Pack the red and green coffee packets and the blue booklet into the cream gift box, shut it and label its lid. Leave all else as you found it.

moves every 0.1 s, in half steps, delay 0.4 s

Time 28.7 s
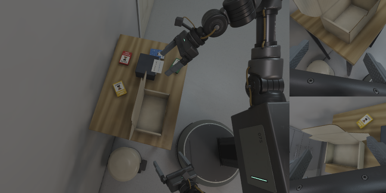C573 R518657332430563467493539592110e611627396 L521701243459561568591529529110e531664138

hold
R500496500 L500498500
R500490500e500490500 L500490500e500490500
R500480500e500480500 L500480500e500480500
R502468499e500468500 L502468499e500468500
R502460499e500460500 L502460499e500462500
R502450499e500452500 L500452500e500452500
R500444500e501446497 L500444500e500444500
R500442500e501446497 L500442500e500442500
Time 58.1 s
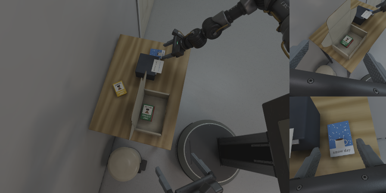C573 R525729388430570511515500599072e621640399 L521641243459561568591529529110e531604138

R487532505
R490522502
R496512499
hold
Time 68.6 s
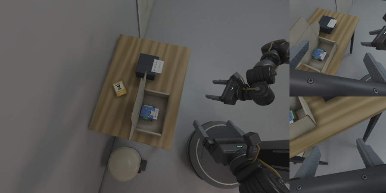C573 R576703321440572535550500586072e651687358 L551641272480561577596529502110e530604169

R464500512500492500500 L470522497498496497460
R433502520501486502500 L445540493497492492460
R411506524501480502500 L429552488494488489460
R393506527500474503500 L415560483493486488461
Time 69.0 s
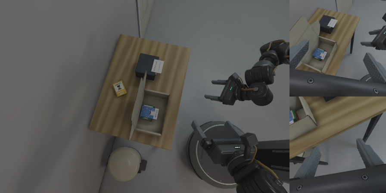C573 R575703320440572535550500586072e651687358 L551641272480561577596529502110e530604168

R387506526500470503500 L410562482493486488500
R385500523501466504500 L409564481493486488500
R388494520501464504500e468554389 L409564481493486488500
R401486518502464503500e435538382 L410562479492486489500
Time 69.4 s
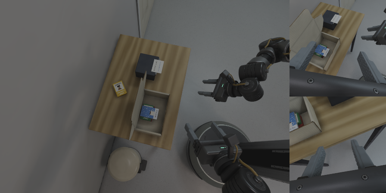C573 R564703324437571530543500590052e647685361 L542648271479564574597525506077e531612164

R415478516503464500500e409508413 L410562479492484489500
R431472511502462499500e397480464 L410562482493484488500
R441464511500460497500e402450535 L410562482494486489500
R450462517500458497500e419430582 L410564482492486489500
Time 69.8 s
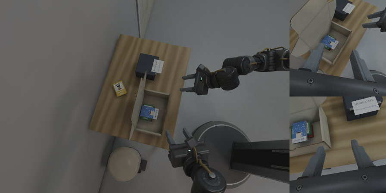C573 R541704329430570515521500598052e644692347 L524661267479569569598516514052e534621159

R458464521501460494500e439420600 L412564485492484489500
R462470526501460494500e454418599 L418566493492484489500
R461478531501458494500e459416590 L428566501494486489500
R462490536499458496500e465418578 L450554507497490492500
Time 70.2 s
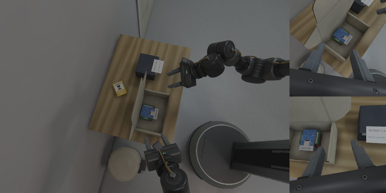C573 R525698331429570497495499600052e624689339 L505674263478575563597508524052e534626160

R459498538499460496500e463414565 L469538508496492495500
R458512534500462497500e460416547 L486518505
R459520525502464499500e454420529
R466524515502470499500e457436512
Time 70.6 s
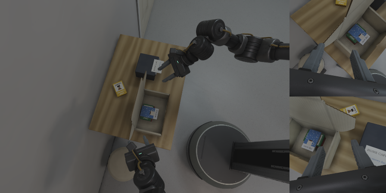C573 R517692336435573478467499594052e614673358 L488687261479579557594502533052e533628168

R476520508500480500500e463456500
R487514502500490500500e480478497 L500500500
hold
hold
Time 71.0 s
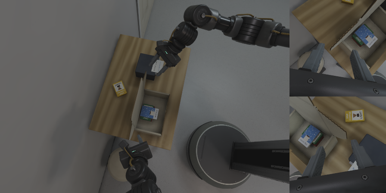C573 R508694343445574461443500582052e605656368 L484692262479581555593500536052e533630173

hold
hold
hold
hold
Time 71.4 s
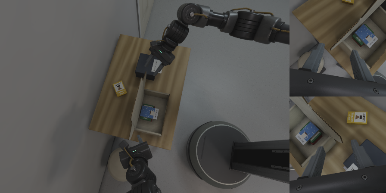C573 R505697344449574457435500576052e600650368 L484692262479581555593500536052e533630173

L499500498
hold
R499498498
hold
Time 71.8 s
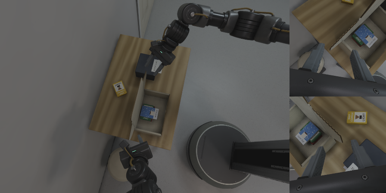C573 R505697344449574457436500577052e600650368 L484692262479581555593500536052e533630173

hold
hold
R494510495 L496510508
R487522490 L493522518
R477534482 L490536527
